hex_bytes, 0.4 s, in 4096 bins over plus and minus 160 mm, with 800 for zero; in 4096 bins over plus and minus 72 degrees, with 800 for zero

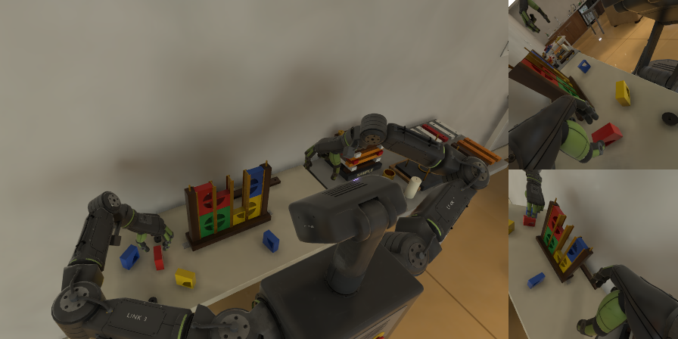R 243 684 794, -1 100 1, -81 -1 58, 70, tips 15 4 125, 24 89 126, 6 89 126, -10 40 66, -21 39 60. L -258 885 634, 0 100 0, -96 0 -29, 38, tips 15 -20 124, 24 -73 126, 6 -73 126, -10 -40 66, -22 -39 59. Base. Camera 1736, 3 66 75, 100 -5 0

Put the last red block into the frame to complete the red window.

8008008008008008004498008008008008008008008008008008008008008008007DD7E88D280080280E99D800800800800800800800800800800800800800800800800800800
